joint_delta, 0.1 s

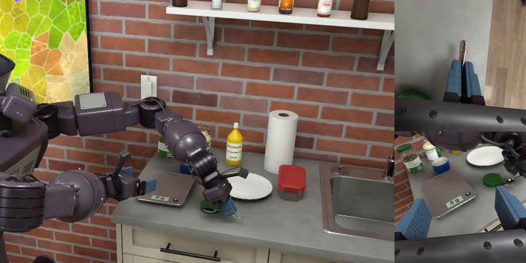R joints 123 60 -102 130 -20 -32 -59, 590 58 161, 45 88 -18, 89 -45 0, 94. L joints 109 52 -85 79 -110 58 55, 861 133 50, 54 -5 -84, -9 -100 0, 4. Torso joints 145. Camera 995 -1098 832, -18 90 -39, 98 21 4

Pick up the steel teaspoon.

R502498498502503491497500 L505548486620476510554496
